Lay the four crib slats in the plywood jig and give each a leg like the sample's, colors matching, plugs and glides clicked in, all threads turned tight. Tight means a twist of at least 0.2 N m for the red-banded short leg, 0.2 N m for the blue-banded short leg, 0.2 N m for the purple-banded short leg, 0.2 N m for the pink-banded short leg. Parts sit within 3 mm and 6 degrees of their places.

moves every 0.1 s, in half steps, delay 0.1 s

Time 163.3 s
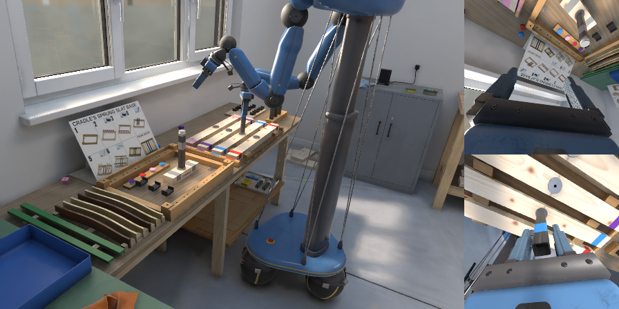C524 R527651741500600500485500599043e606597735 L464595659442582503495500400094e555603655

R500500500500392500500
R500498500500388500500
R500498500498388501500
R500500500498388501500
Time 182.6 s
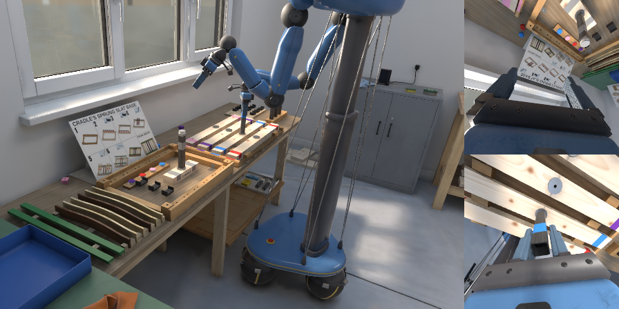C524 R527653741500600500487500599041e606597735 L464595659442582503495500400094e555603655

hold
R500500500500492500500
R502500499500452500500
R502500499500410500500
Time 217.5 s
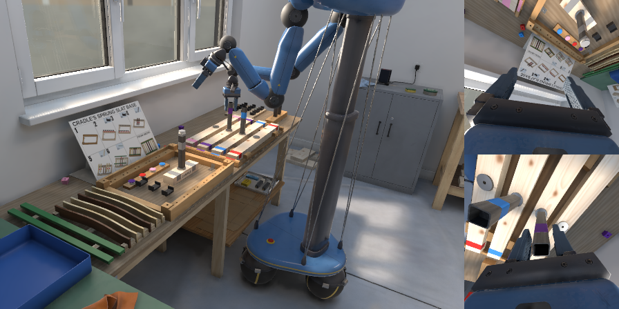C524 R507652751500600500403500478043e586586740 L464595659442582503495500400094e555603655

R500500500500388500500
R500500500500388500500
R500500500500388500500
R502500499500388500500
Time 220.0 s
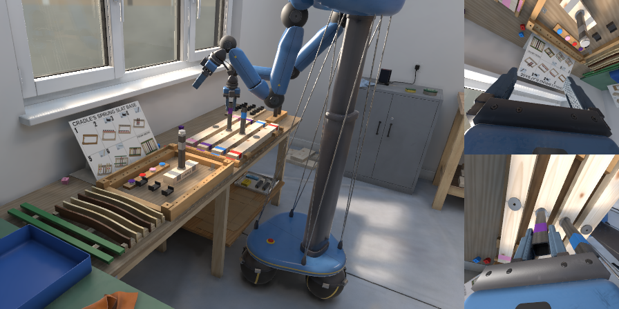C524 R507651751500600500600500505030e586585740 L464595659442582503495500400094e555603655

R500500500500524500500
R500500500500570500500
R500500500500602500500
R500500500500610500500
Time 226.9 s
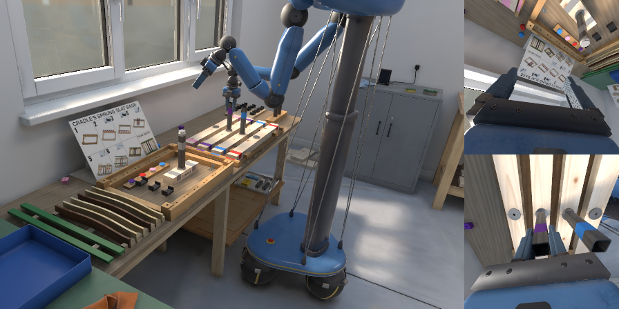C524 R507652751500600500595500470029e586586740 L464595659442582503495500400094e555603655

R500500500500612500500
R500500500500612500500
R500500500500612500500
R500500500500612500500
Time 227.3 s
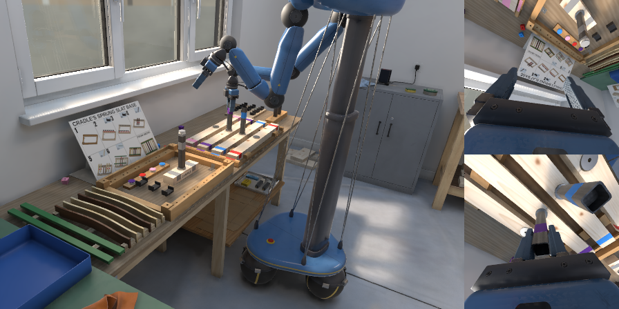C524 R507652751500600500530500405029e586586740 L464595659442582503495500400094e555603655

R501500502500612500500
R501500502500612500500
R501500502500612500500
R501500502500612500500
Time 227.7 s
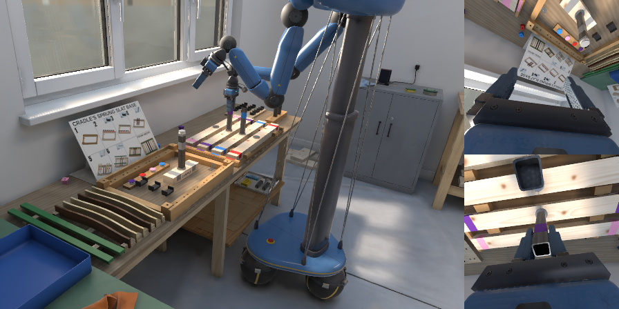C524 R507652751500600500457500410029e586586740 L464595659442582503495500400094e555603655

R501500502500612500500
R501500502500612500500
R501500502500612500500
R501500502500612500500
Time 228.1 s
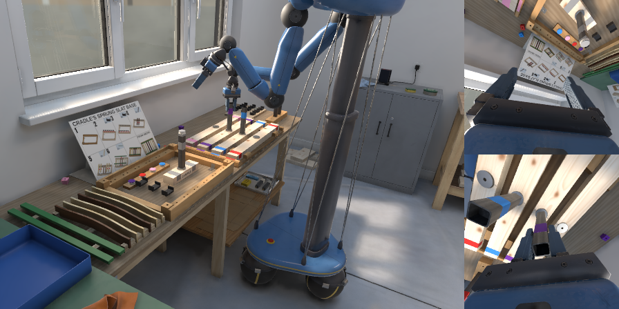C524 R507652751500600500401500484029e586586740 L464595659442582503495500400094e555603655

R501500502500612500500
R501500502500612500500
R501500502500612500500
R503500501500612500500
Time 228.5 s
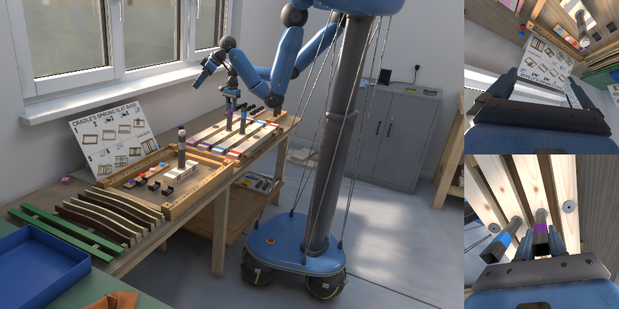C524 R507652751500600500423500564029e586586740 L464595659442582503495500400094e555603655

R503500501500612500500
R503498501500586500514
R503498501500542500500
hold
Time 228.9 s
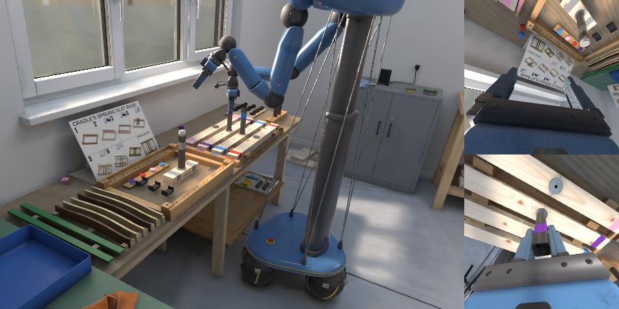C524 R507652751500600500484500599029e586586740 L464595659442582503495500400094e555603655

hold
hold
R500500500
R500500500500474500500
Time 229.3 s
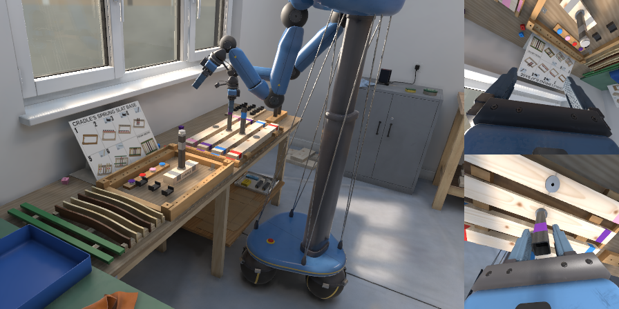C524 R507652751500600500495500600043e586586740 L464595659442582503495500400094e555603655

R500500500500428500500
R500500500500398500500
R500500500500390500500
R500498500500388500500
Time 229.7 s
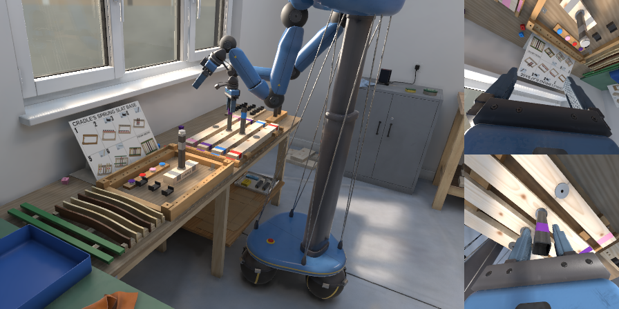C524 R507652751500600500451500587043e586586740 L464595659442582503495500400094e555603655

R500498500500388500500
R500498500500388500500
R500500500500388500500
R500500500500390500500
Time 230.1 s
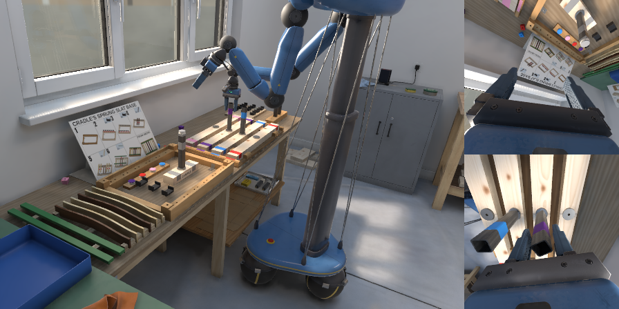C524 R507652751500600500405500530043e586586740 L464595659442582503495500400094e555603655

R500500500500388500500
R500500500500388500500
R502500499500388500500
R502498499500388500500
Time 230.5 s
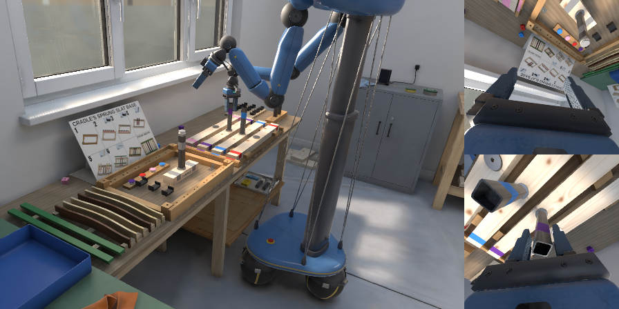C524 R507652751500600500421499439043e586586740 L464595659442582503495500400094e555603655

R500498500502388499500
R500500500502388499500
R500500500500388500500
R500500500500388500500
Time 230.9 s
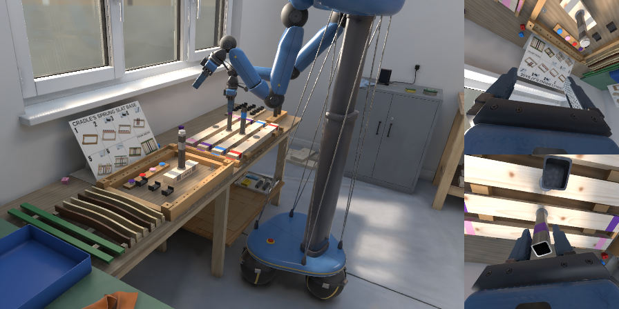C524 R507652751500600500494500400043e586586740 L464595659442582503495500400094e555603655

R500500500500388500500
R502500499500388500500
R502498499500388500500
R500500500500390500500
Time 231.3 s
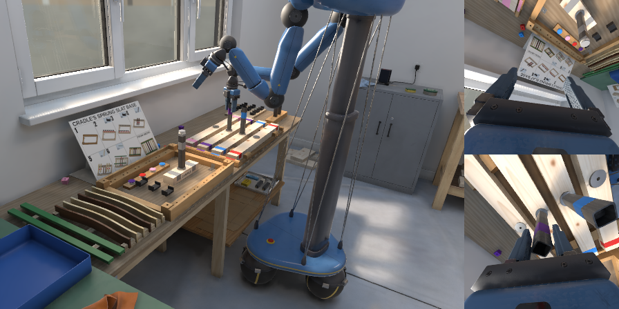C524 R507652751500600500572500431043e586586740 L464595659442582503495500400094e555603655

R500500500500388500500
R500500500500414500500
R500498500500460500500
R500498500500490500500
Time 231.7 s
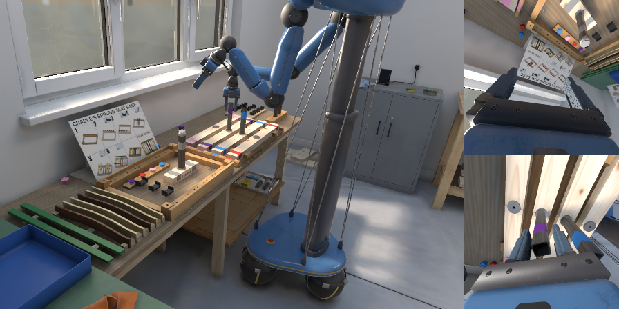C524 R507652751500600500600500501043e586586740 L464595659442582503495500400094e555603655

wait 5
R500500500500500500460
R500500500500500500460
R500500500500500500460
hold
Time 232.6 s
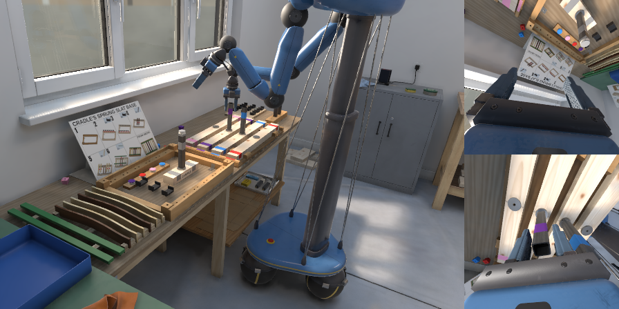C524 R507652751500600500600500505043e586586740 L464595659442582503495500400094e555603655

hold
R502498499500500500470
hold
hold
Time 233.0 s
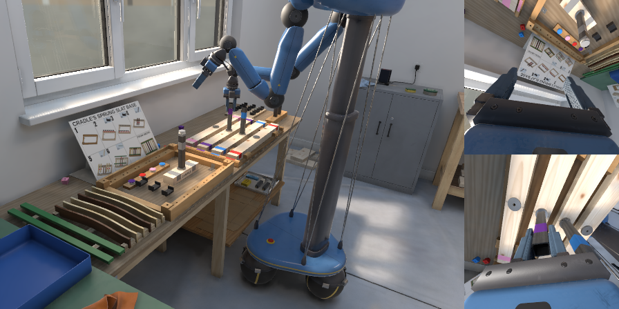C524 R507652751500600500600500505029e586586740 L464595659442582503495500400094e555603655

R500498500500526500500
R500498500500572500500
R500498500500602500500
R500500500500610500500
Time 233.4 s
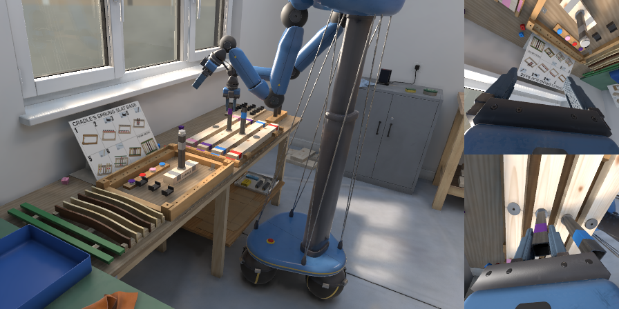C524 R507652751500600500598500480029e586586740 L464595659442582503495500400094e555603655

R500500500500610500500
R500500500500612500500
R500500500500612500500
R500500500500612500500
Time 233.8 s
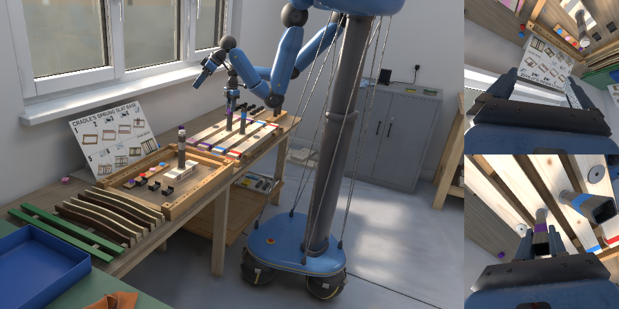C524 R507652751500600500550500413029e586586740 L464595659442582503495500400094e555603655

R500500500500612500500
R500500500500612500500
R500500500500612500500
R500500500500612500500
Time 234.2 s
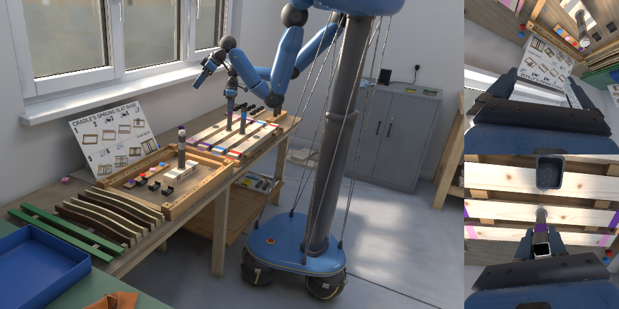C524 R507653751500600500467500406029e586586740 L464595659442582503495500400094e555603655

R501500502500612500500
R501500502500612500500
R501500502500612500500
R500500500500612500500
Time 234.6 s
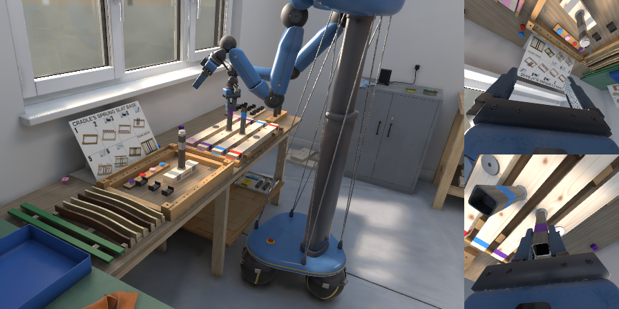C524 R507653751500600500407500463029e586586740 L464595659442582503495500400094e555603655

R500500500500612500500
R501500502500612500500
R501500502500612500500
R501500502500612500500
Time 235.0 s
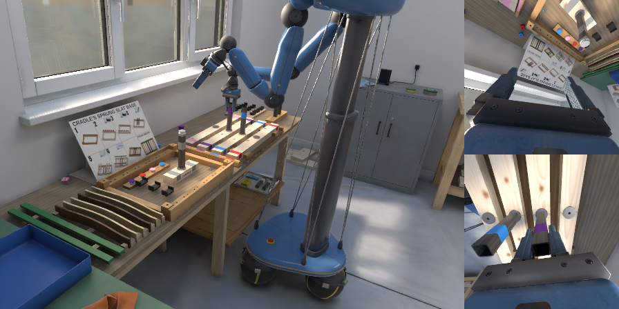C524 R507653751500600500407500536029e586586740 L464595659442582503495500400094e555603655

R501500502500612500500
R501500502500612500500
R503500501500586500514
R502500499500542500500
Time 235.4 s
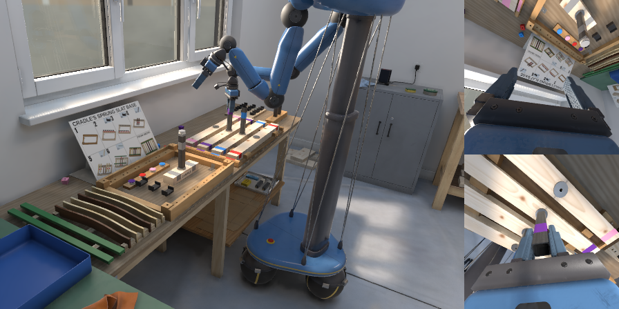C524 R507653751500600500477500597029e586586740 L464595659442582503495500400094e555603655

hold
hold
R501500497
hold
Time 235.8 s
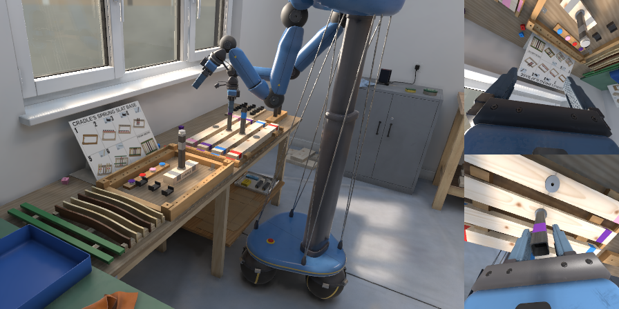C524 R507653751500600500495500600043e586586740 L464595659442582503495500400094e555603655

R500498500500474500500
R500498500500428500500
R500500500500398500500
R500500500500390500500
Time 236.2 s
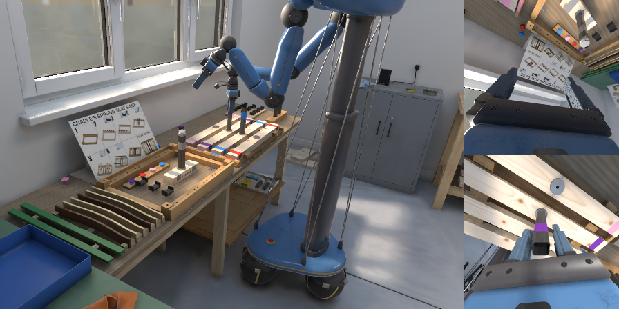C524 R507653751500600500479500598043e586586740 L464595659442582503495500400094e555603655

R500500500500388500500
R500498500500388500500
R500498500500388500500
R502500499500388500500
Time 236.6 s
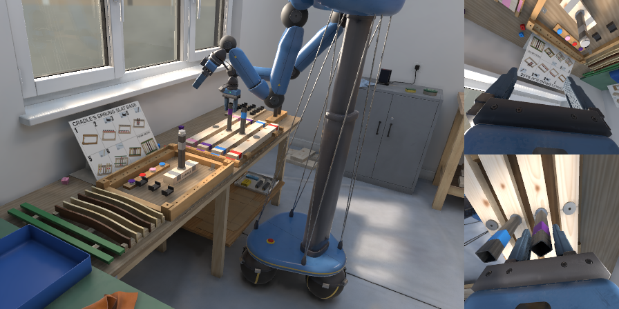C524 R507653751500600500408500540043e586586740 L464595659442582503495500400094e555603655

R502500499500388500500
R500500500500388500500
R500500500500388500500
R500500500500388500500
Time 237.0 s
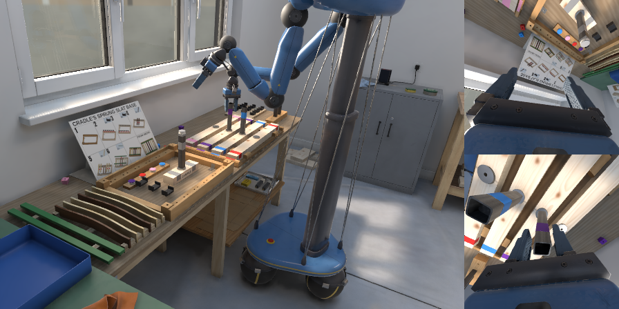C524 R507653751500600500410500457043e586586740 L464595659442582503495500400094e555603655

R500500500500388500500
R500498500500388500500
R500498500500388500500
R500500500500388500500
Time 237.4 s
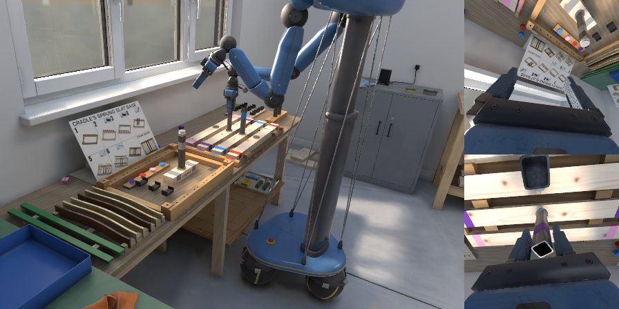C524 R507653751500600500474500404043e586586740 L464595659442582503495500400094e555603655

R502500499500388500500
R502500499500388500500
R500500500502390499500
R500498500502390499500
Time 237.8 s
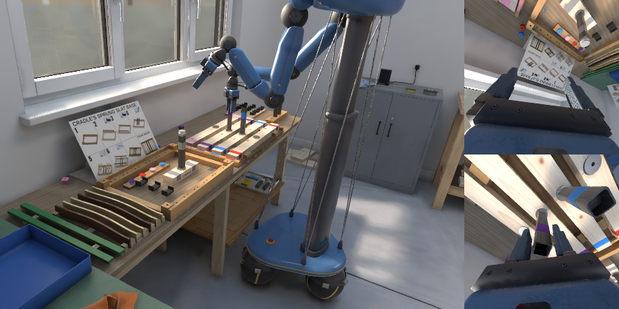C524 R507653751500600499556500417043e586586740 L464595659442582503495500400094e555603655

R500498500500388500500
R500500500500388500500
R501500502500414500500
R500498500500458500500
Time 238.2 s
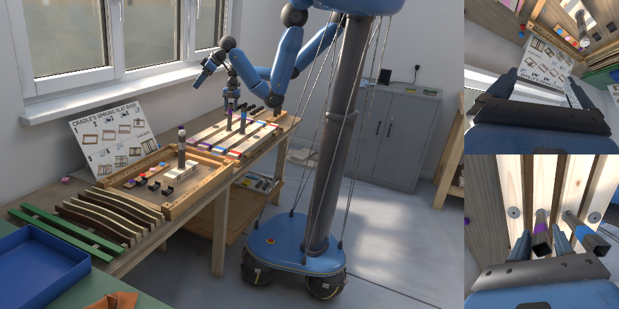C524 R507653751500600500597500477043e586586740 L464595659442582503495500400094e555603655

hold
hold
hold
hold
hold
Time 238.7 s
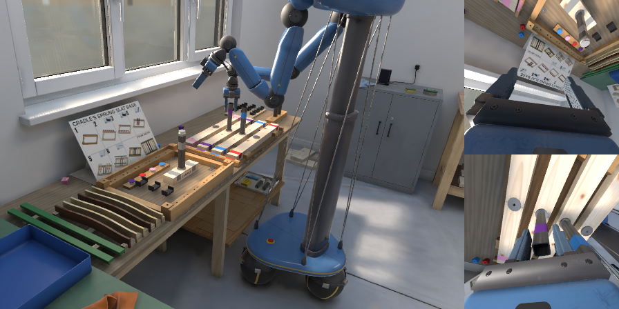C524 R507653751500600500600500506043e586586740 L464595659442582503495500400094e555603655

hold
R502500499500500500460
R502500499500500500460
R500500500500500500460
hold
R501500502500500500470
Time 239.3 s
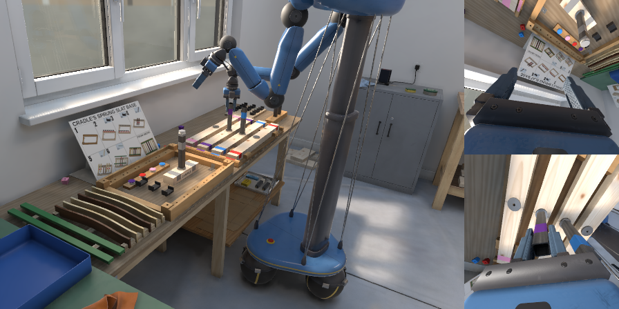C524 R507653751500600500600500505030e586586740 L464595659442582503495500400094e555603655

hold
R501500502500526500500
R500500500500572500500
R500500500500602500500
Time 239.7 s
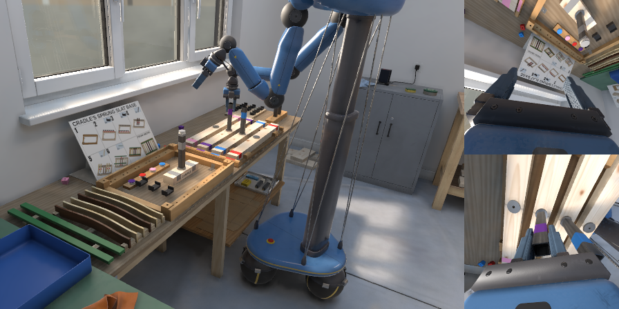C524 R507653751500600500599500490029e586586740 L464595659442582503495500400094e555603655

R500500500500610500500
R500500500500612500500
R500500500500612500500
R501500502500612500500
